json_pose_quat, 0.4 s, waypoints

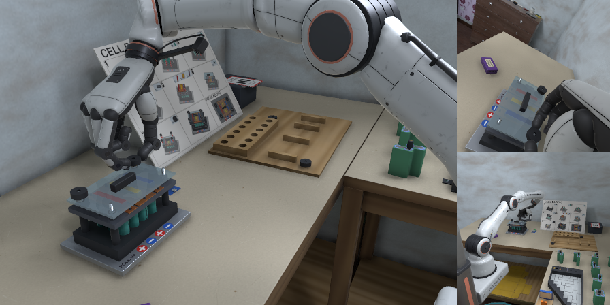R 717 15 99, -11 4 -99, 1 100 4, 11, tips 24 41 155, 25 86 158, 9 61 106, -14 57 94, -30 56 84. Base. Camera 173 497 469, 51 -74 -44, -83 -56 0
{"arm": {"position": [0.717, 0.015, 0.099], "rotation": [0.057, -0.006, -0.998, -0.020], "gripper": 0.011, "thumb": [0.024, 0.041, 0.155], "index": [0.025, 0.086, 0.158], "middle": [0.009, 0.061, 0.106], "ring": [-0.014, 0.057, 0.094], "little": [-0.030, 0.056, 0.084]}, "base": [0.000, 0.000, 0.000]}

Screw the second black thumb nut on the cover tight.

{"arm": {"position": [0.717, 0.014, 0.098], "rotation": [0.056, -0.006, -0.998, -0.019], "gripper": 0.000, "thumb": [0.026, 0.061, 0.147], "index": [0.028, 0.071, 0.148], "middle": [0.009, 0.061, 0.098], "ring": [-0.014, 0.057, 0.088], "little": [-0.029, 0.057, 0.079]}}
